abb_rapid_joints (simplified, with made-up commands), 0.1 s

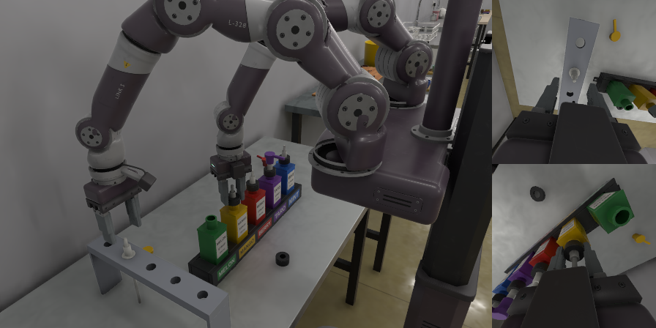R joints -47 45 32 73 0 30 -106, 364 135 174, 0 0 -100, 47 88 0, 37. L joints 32 39 26 80 0 35 -31, 439 422 230, 0 0 -100, 1 -100 0, 56. Torso joints 855. Base. Camera -121 768 688, 50 -73 -46, -83 -56 -3
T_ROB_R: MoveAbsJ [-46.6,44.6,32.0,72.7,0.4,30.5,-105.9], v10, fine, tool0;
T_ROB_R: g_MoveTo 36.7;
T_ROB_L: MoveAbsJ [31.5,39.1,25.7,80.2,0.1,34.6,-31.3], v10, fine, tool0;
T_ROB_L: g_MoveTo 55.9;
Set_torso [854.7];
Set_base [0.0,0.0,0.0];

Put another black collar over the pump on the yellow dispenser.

T_ROB_R: MoveAbsJ [-46.8,44.7,32.1,72.8,0.3,30.2,-78.2], v20, fine, tool0;
T_ROB_R: g_MoveTo 26.7;
T_ROB_L: MoveAbsJ [31.5,39.2,25.7,80.2,0.1,34.7,-31.3], v10, fine, tool0;
